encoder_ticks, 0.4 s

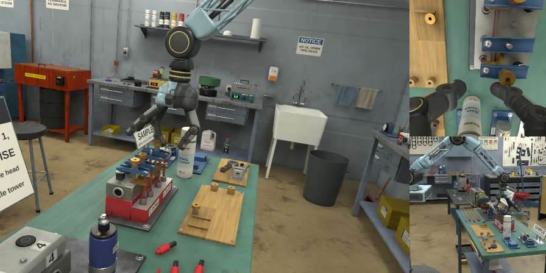R joints 19 47 20 93 -22 43 0, 786 -63 160, 1 -1 -100, 98 21 1, 35, tips 0 -29 176, 30 124 157, 0 29 178, -30 124 157. Torso joints 567. Camera 391 674 415, 36 -89 -27, -91 -40 12
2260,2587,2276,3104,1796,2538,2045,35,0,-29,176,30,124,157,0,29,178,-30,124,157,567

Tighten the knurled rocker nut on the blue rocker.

2243,2587,2289,3111,1785,2540,2076,27,0,-29,176,30,124,157,0,22,177,-30,124,157,567
